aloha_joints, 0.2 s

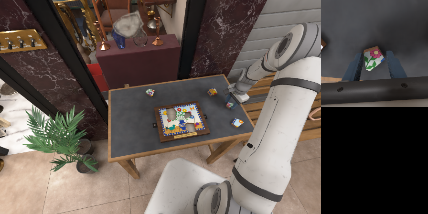R joints -4 47 100 0 33 -136, 610 34 24, 1 0 -100, 65 76 0, 43. Torso joints 501. Base. Head 26 57. Camera -13 181 739, 49 24 -84, 44 -90 0
[-0.062, 0.814, 1.752, -0.003, 0.569, -2.368, 0.39, 0.501, 0.000, 0.000, 0.000, 0.460, 0.988]

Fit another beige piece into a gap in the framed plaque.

[-0.061, 0.814, 1.751, -0.002, 0.569, -2.368, 0.30, 0.501, 0.000, 0.000, 0.000, 0.457, 0.988]
